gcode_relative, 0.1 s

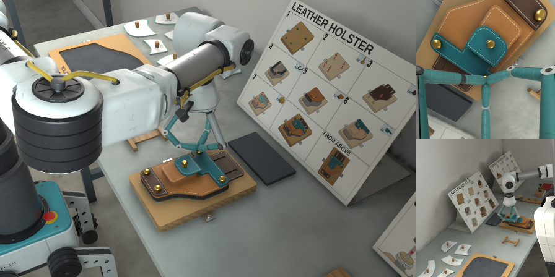R 426 -384 31, -1 0 -100, -17 99 0, 2, tips 0 -6 167, 7 4 167, -7 4 167. Base. Camera 91 -1044 704, 36 67 -64, 88 -47 0

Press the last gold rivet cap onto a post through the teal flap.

G91 G1 X0.2 Y0.1 Z-1.2 A0.0 B0.0 C0.0 S0.0
